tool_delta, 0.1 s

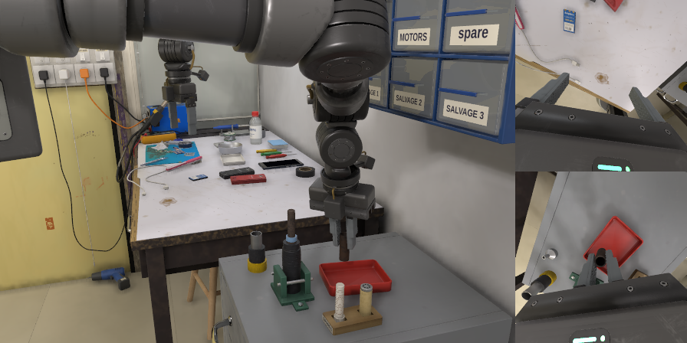R 156 375 758, 11 98 17, 85 0 -53, 18. L -213 222 1171, 0 100 0, 55 0 -83, 110. Base. Camera 460, -1 29 96, 100 3 0

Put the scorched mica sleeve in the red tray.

R499501510501500499494 L500500500 B500500500
